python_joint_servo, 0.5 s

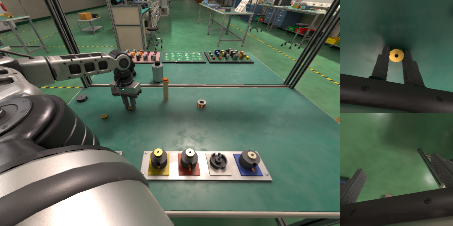R joints 41 106 -6 114 -61 116 -145, 250 -420 282, 0 1 -100, 20 98 1, 110. L joints 99 104 -107 102 86 -82 29, 284 543 16, 0 0 -100, -51 86 0, 23. Torso joints 325. Base. Head 49 41. Camera 96 63 406, 50 56 -66, 75 -66 0
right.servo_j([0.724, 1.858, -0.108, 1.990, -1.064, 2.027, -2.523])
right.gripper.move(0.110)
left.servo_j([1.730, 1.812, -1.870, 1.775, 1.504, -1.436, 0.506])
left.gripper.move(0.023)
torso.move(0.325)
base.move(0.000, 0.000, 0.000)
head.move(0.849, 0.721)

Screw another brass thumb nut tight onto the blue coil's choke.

right.servo_j([0.724, 1.858, -0.108, 1.989, -1.065, 2.027, -2.523])
left.servo_j([1.741, 1.797, -1.782, 1.878, 1.520, -1.538, 0.660])
left.gripper.move(0.013)
